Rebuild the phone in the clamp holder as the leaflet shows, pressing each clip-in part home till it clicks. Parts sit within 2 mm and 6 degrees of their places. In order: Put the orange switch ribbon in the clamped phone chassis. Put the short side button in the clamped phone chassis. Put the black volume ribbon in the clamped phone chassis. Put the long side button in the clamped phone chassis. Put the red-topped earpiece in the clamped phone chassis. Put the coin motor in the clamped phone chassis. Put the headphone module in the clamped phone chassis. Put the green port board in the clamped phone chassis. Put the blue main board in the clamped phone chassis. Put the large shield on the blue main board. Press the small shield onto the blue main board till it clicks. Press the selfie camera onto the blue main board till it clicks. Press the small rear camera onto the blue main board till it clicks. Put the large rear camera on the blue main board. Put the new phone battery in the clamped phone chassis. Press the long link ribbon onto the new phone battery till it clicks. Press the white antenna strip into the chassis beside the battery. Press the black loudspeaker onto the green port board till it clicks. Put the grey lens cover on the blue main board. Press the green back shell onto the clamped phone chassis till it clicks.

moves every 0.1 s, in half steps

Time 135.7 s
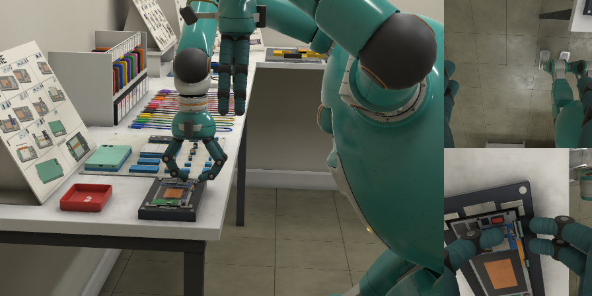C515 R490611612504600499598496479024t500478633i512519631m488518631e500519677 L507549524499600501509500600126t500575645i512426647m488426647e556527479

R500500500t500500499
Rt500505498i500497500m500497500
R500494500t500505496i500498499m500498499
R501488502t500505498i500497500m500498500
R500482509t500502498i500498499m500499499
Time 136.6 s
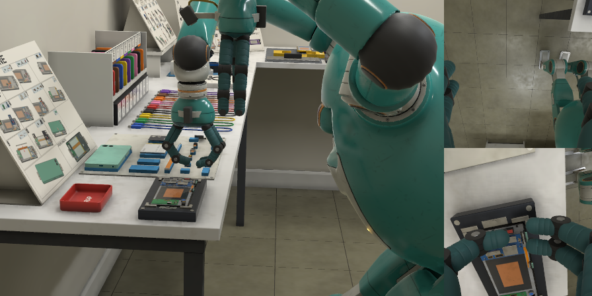C515 R489606621504600499597496478015t500483629i512516630m488515630e503516687 L507550524499600501509499600126t500575645i512426647m488426647e556527479

R491498604501502502500t500500501
R490500611501502502500
R490504611501504502500
R490510611
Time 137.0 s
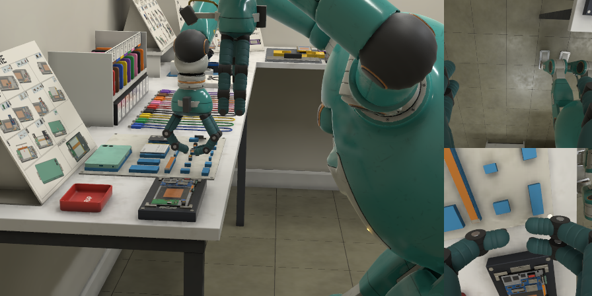C515 R487606644502600499597498476015t500483630i512515631m488516631e511515707 L507549524499600501509499600126t500575645i512426647m488426647e556527479

R489516609503502501500
R491522593503502501500e537510560
R495524573
R495520546501502502500
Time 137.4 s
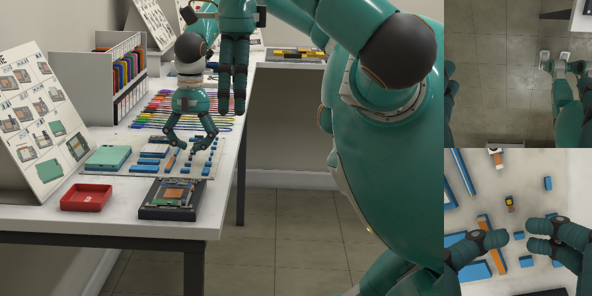C515 R485610665501600499597499474015t500483630i512515631m488516631e519518721 L507549524499600501509499600126t500575645i512426647m488426647e556527479

R498518528
R498514514
R500510504
hold
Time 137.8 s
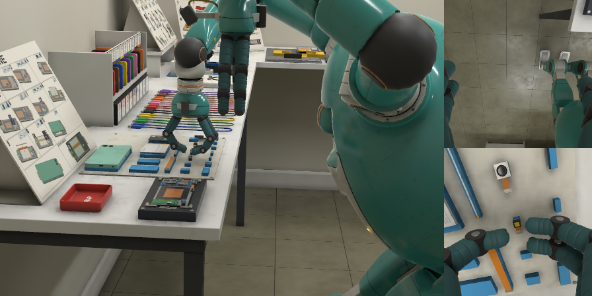C515 R485613669501600499596499473015t500483630i512515631m488516631e520520723 L507549524499600501509500600126t500575645i512426647m488426647e556527479

R499500498
hold
hold
R500502500
R500506500
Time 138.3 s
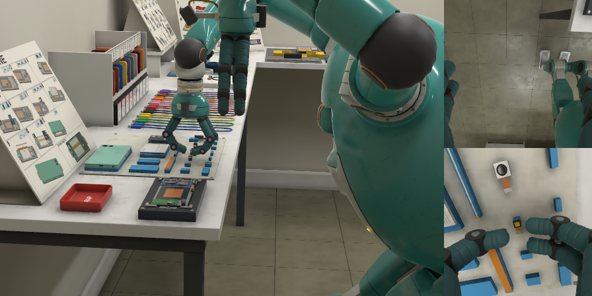C515 R485614668501600500596499473015t500483630i512515631m488516631e520520723 L507549524499600501509500600126t500575645i512426647m488426647e556527479

R499508498
R499506498
R500506500
R500506500
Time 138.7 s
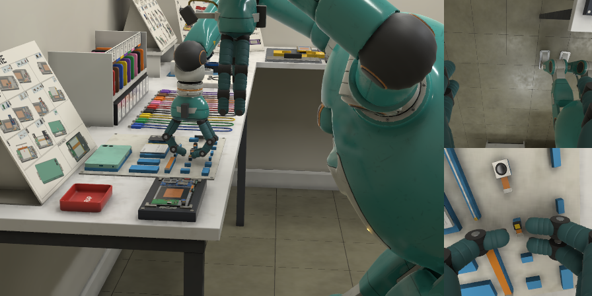C515 R484615668501600500596499474015t500483630i512515631m488516631e519521723 L507550524499600501509500600126t500575645i512426647m488426647e556527479

hold
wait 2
R501500502
R501502502
hold
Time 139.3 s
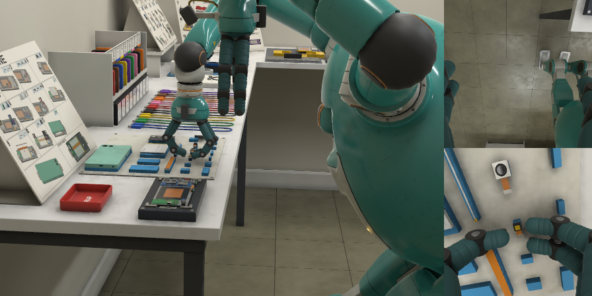C515 R484615668501600500596499473015t500483630i512515631m488516631e519521723 L507550524499600501509500600126t500575645i512426647m488426647e556527479

hold
hold
Rt500505500i500495500m500494500
hold
Rt500505499i500495500m500494499
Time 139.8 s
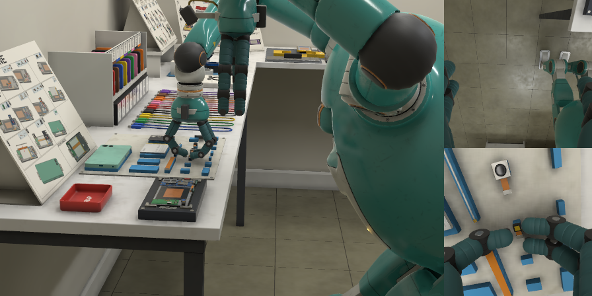C515 R484616668501600500596499473007t500487630i512511631m488511631e519521723 L507550524499600501509500600126t500575645i512426647m488426647e556527479

Rt500504499i500495500m500494499
Rt500503500i500495500m500494500
Rt500503500i500495500m500495500
Rt500500499i500499499m500500499
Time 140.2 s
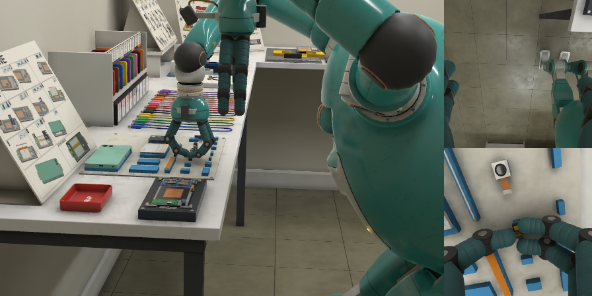C515 R484616668501600500596499473000t500489630i512508632m488505631e519521723 L507549524499600501509500600126t500575645i512426647m488426647e556527479

Rt500501498i500498498m500501499
hold
Rt500503499i500497499m500499500
Rm500498500
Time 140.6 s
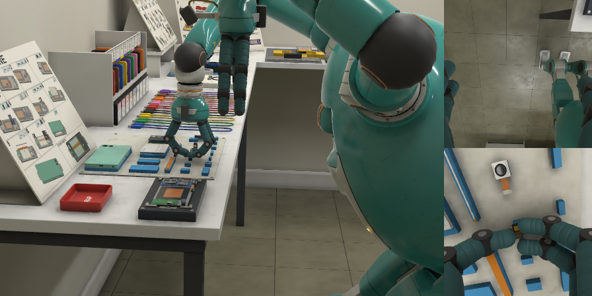C515 R484616668501600500596499473001t500489629i512508631m488506630e519521723 L507550524499600501509500600126t500575645i512426647m488426647e556527479

hold
Ri500496498
R500498500
R500492500
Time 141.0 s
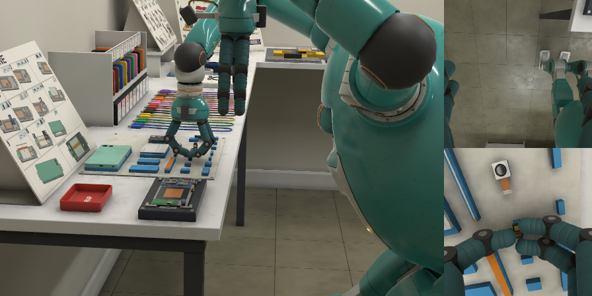C515 R484615668501600500596499473000t500490630i512508631m488504630e519521723 L507550524499600501509500600126t500575645i512426647m488426647e556527479

R500484496
R500480487
R499474470
R497470451
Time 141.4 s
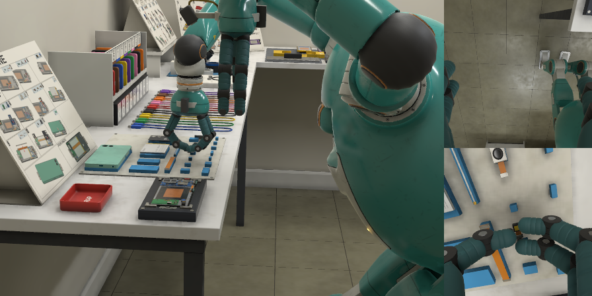C515 R484610664501600500596499473000t500490630i512508631m488504630e519519721 L507549524499600500509500600126t500575645i512426647m488426647e556527479

R496472429e472478449
R495480410e461480430
R494488399e456490419
R495494394e457496412
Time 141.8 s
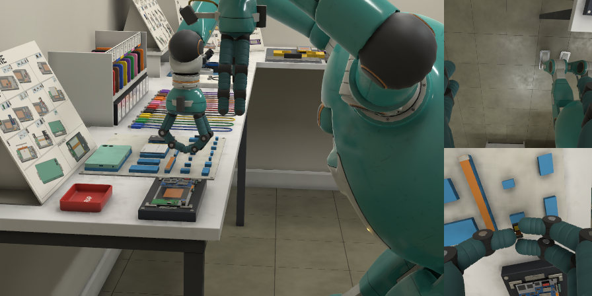C515 R483607647501600500596499474000t500490630i512508631m488504630e511515707 L507549524499600500509500600126t500575645i512426647m488426647e556527479

R496498393
R496500392
R497504404
R497508422
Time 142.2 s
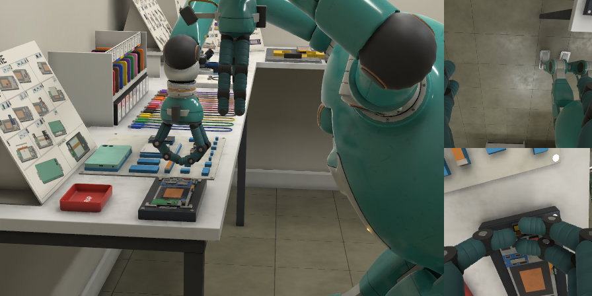C515 R482606624501600500596499473000t500490630i512508631m488504630e503517687 L507550524499600500509500600126t500575645i512426647m488426647e556527479

R496512444
R498516463
R500514480
R498510492
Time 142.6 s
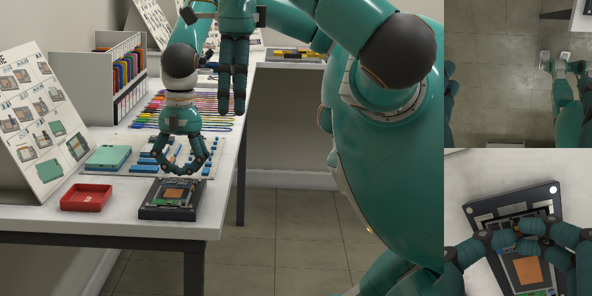C515 R482610615501600500596499473000t500490630i512508631m488504630e500519679 L507550524499600500509500600126t500575645i512426647m488426647e556527479

R499506498
hold
R501502502
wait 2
R500502500
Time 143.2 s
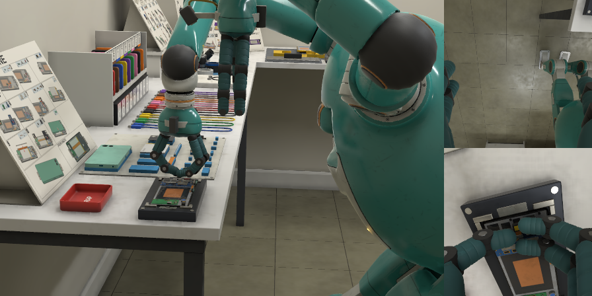C515 R482610615501600500596499473000t500490630i512508631m488504630e500520679 L507550524499600501509500600126t500575645i512426647m488426647e556527479

R500504500500502500500
R500506500
R498508501500502500500
R498506501
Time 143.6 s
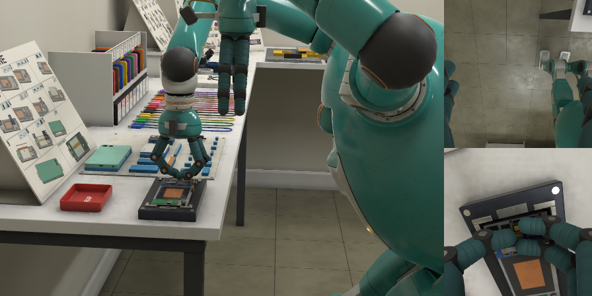C515 R482611615501600500596499473000t500490630i512508631m488504630e500521679 L507550524499600501509500600126t500575645i512426647m488426647e556527479

R500504500
hold
hold
hold
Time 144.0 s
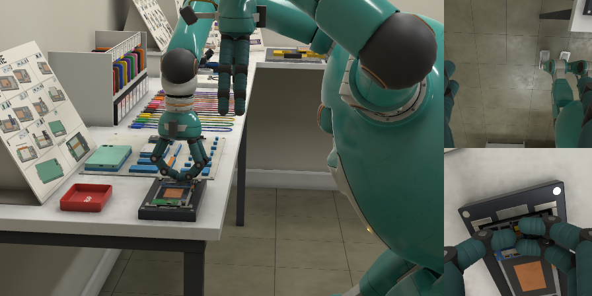C515 R482612615501600500596499472000t500490630i512509631m488504630e500521679 L507550524499600501509500600126t500575645i512426647m488426647e556527479

Rt500501500i500498499
Rt500500499i500499500
Rt500498500i500502500m500502500
Rt500497500i500503500m500503500
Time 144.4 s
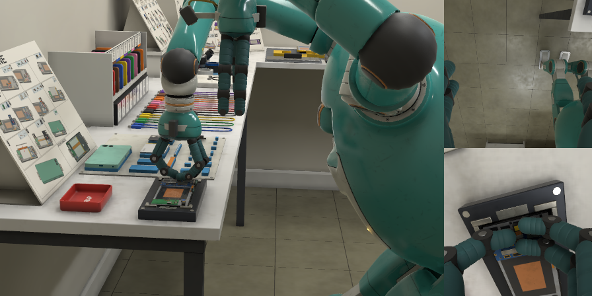C515 R482612615501600500596499472000t500489629i512509632m488505630e500521679 L507550524499600501509500600126t500575645i512426647m488426647e556527479

Rt500495500i500506500m500507500
Rt500495500i500506500m500509501
Ri500505499m500508501
Ri500502499
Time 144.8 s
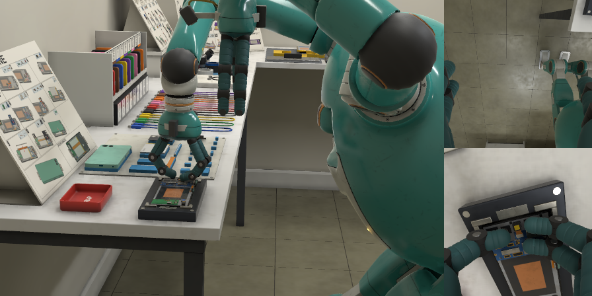C515 R482612615501600500596499472013t500484630i512515631m488513631e500521679 L507550524499600501509500600126t500575645i512426647m488426647e556527479

hold
hold
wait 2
R500498500
R500494500
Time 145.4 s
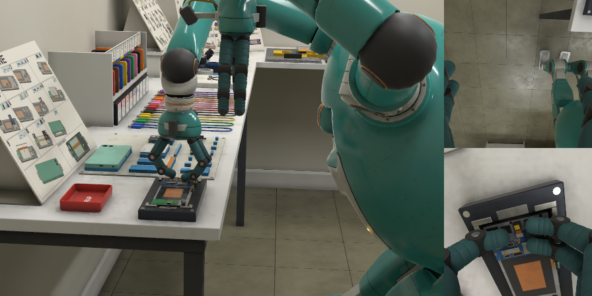C515 R482612615501600500596499472015t500483630i512515631m488515631e500521679 L507550524499600501509500600126t500575645i512426647m488426647e556527479

R500492500
R500492500
R500492500
Re504490498
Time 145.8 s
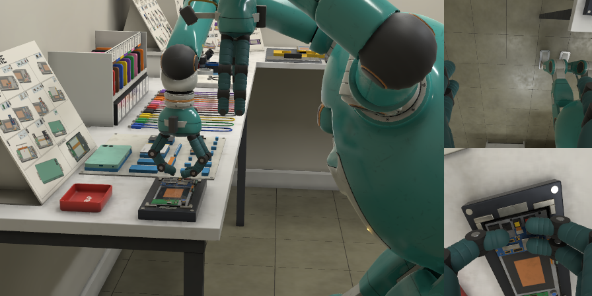C515 R482610615501600500596499472015t500483630i512515631m488515631e500520679 L507550524499600501509500600126t500575645i512426647m488426647e556527479

R500498500
hold
hold
R507500501498500490500
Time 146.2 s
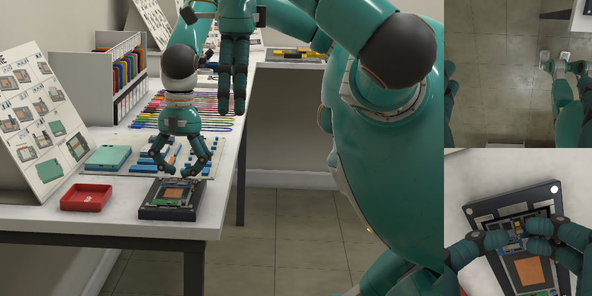C515 R482610615502600499596498472015t500483630i512515631m488515631e501519679 L507550524499600501509500600126t500575645i512426647m488426647e556527479

R516500501495500480500
R519502502494500478500
R518504500492502479500
R511510499496502486500
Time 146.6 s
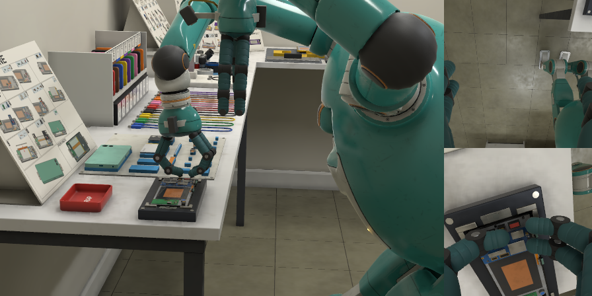C515 R486610615517598495594482472015t500483630i512515631m488515631e499524682 L507550524499600501509500600126t500575645i512426647m488426647e556527479

R503516501
R500516500
R500514500
R502514499
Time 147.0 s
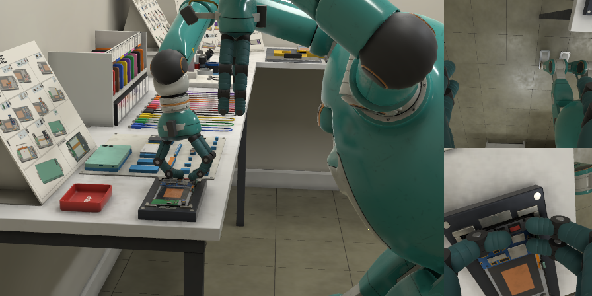C515 R486612615517598495594482472013t500485627i512515631m488515631e499525682 L507549524499600501509500600126t500575645i512426647m488426647e556527479

R503514501t500498503
Rt500497504
hold
R504504500t500496506
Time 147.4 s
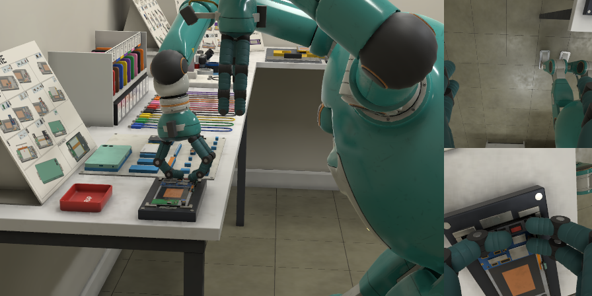C515 R486612615517598495594482472013t500485627i512515631m488515631e499525682 L507550524499600500509500600126t500575645i512426647m488426647e556527479

R504496500
R504492498t500496505
R502492499t500496504
Rt500497502
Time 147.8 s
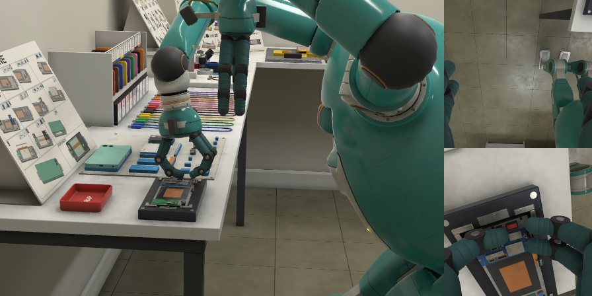C515 R486611615518598495594481472017t500481633i512515631m488515631e499525682 L507550524499600501509500600126t500575645i512426647m488426647e556527479

R498498501t500499500
Rt500501498
Rt500502497
Ri500501500m500501500
R500496500
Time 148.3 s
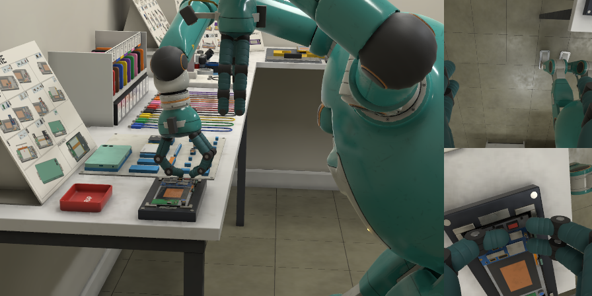C515 R486610615518598495594481472016t500483630i512515631m488515631e499525682 L507549524499600501509500600126t500575645i512426647m488426647e556527479

R501488502
R501482511
R501478526501498502500
R501480548502496504500
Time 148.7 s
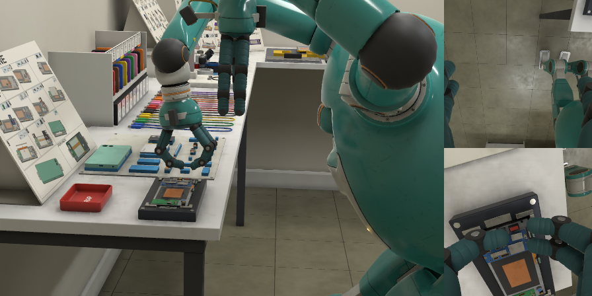C515 R486606619517598495595483473016t500483630i512516631m488516631e500522685 L507550524499600501509499600126t500575645i512426647m488426647e556527479

R500486571502496504500
R500492599501496506500
R500498622502496508500e542484599
R501500630503494507500e552486602
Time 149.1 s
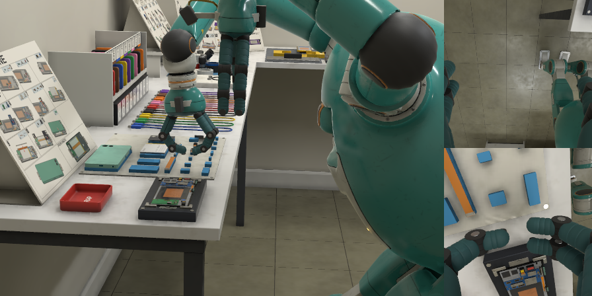C515 R486605638512599496596487475016t500483630i512516631m488516631e507519703 L507549524499600501509499600126t500575645i512426647m488426647e556527479

R501500630503494505500e557496599
R501500630503494507500e566502597
R501502630503494507500e572506592
R501508630503494507500e575514584
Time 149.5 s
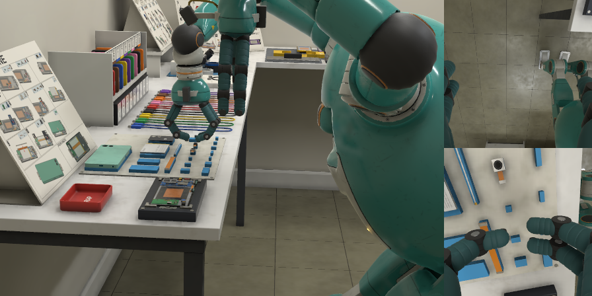C515 R486605667507600498598493480016t500483630i512516631m488516631e522519724 L507550524499600501509499600126t500575645i512426647m488426647e556527479

R501516625503494507500e575518575
R500522608503496507500e566518560
R500522584503496505500
R500522557
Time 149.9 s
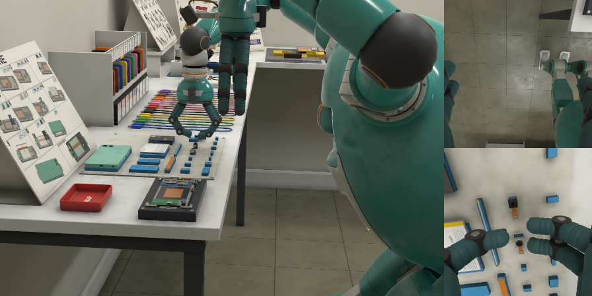C515 R487610691501600500599499483016t500483630i512516631m488516631e536523738 L507549524499600501509499600126t500575645i512426647m488426647e556527479

R500518533501500502500
R500514513
R500508504
R500504500
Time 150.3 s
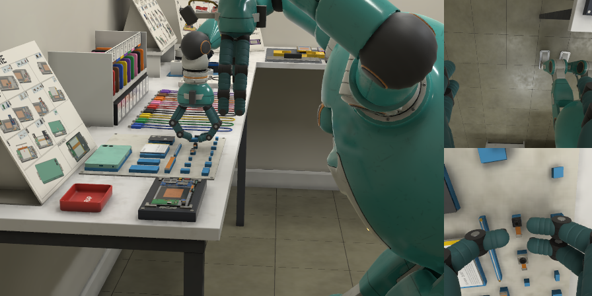C515 R487613695501600500599499483016t500483630i512516631m488516631e538525740 L507550524499600501509500600126t500575645i512426647m488426647e556527479

hold
hold
hold
R500504500
R500506500
